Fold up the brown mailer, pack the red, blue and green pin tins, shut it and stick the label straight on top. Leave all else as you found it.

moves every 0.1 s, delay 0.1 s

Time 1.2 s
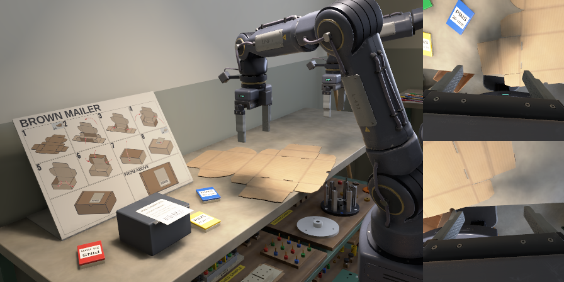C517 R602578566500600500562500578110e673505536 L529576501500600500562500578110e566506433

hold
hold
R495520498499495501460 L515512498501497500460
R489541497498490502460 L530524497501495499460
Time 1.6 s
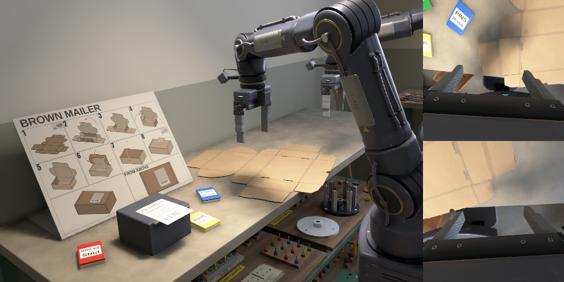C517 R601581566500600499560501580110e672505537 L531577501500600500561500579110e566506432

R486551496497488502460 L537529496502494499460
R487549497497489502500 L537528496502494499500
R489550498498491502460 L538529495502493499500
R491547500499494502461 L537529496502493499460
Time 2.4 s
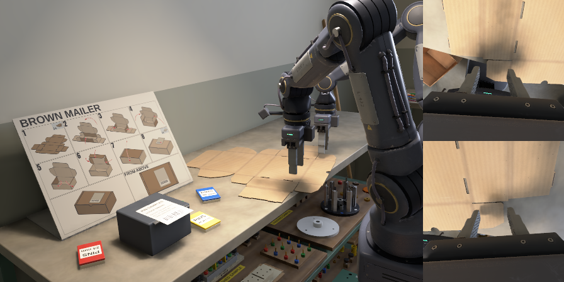C517 R595610565497600494545506589050e657508547 L560604499502600505546495589050e570504430

L505525500
R500499499
hold
L500499499
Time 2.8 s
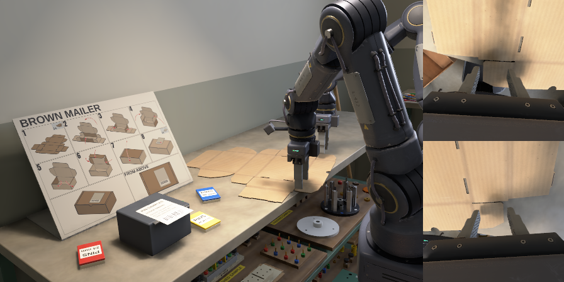C517 R594610565497600495545506589050e657508547 L561610499502600506545494589050e569505434

hold
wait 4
R500508499 L500508500
R499516498 L500516501
R499515497 L501514502
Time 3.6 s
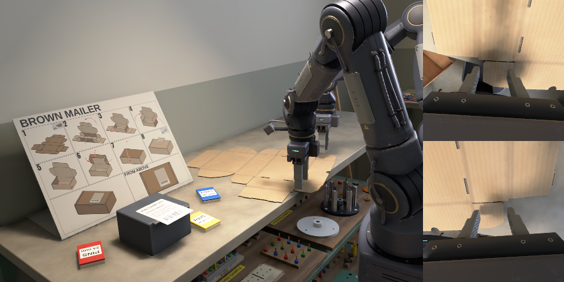C517 R594612565497600494545506589050e656508548 L561612499502600506545494589050e568505436

R499507496 L502506503
R498503494 L503503505
R497502492 L504502507
R497499493 L504499506
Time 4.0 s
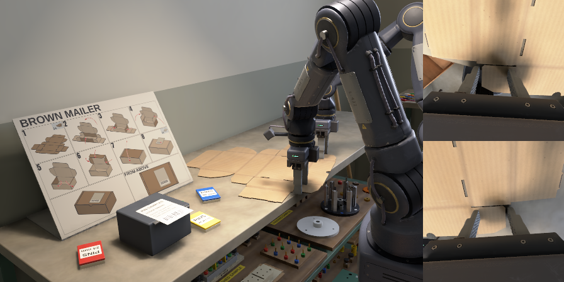C517 R594614564497600496545505589050e654508548 L561614501502600505545495589050e567506439

R499496495 L503496504
R499492494 L503491504
R498487493 L504487504
R496484492 L505483506
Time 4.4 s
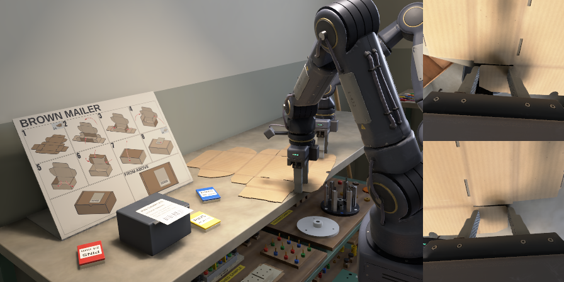C517 R594612564498600496545505589051e656508547 L562612501502600504545495589052e568505437

R495481489 L506481509502500499500
R493478484497500501500 L508478515503500499500
R490478479495500502500 L511477521505500498500
R486483472493499504500 L515481528508500496500
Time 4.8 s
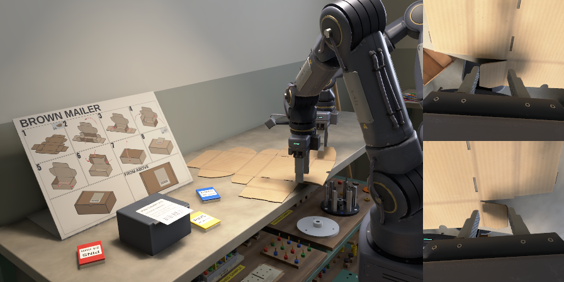C517 R592604561498600495545505589051e659506544 L563604504502600504545495589052e570504435

R484491467491499505500 L517490532510500495500
R483503466488500506500 L517503533512500494500
R484514468487500506500 L516515530512501494500
R488526475488500505500 L512526523511501494500
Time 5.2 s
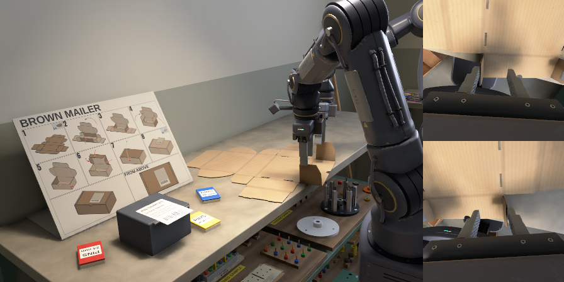C517 R586598549491598485545517588048e659506544 L569598516508598517544481588049e569504438

R492534484490499504500 L508534515508500495500
R495534491492500504500 L504533510507500496500
R499519496497500503500 L503519502
R507498509504500499500 L496498488497500502500
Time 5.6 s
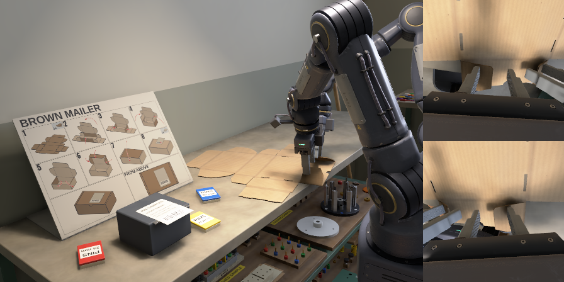C517 R583610543487595473543530585049e653509548 L572610522514596526543470585050e565507444

R512479522510500496500 L488479477490500506500
R507477528512500494500 L481477478488500507500
R498486529511500494500 L475486483489500506500
R489496534509500495500 L465496488492500504500
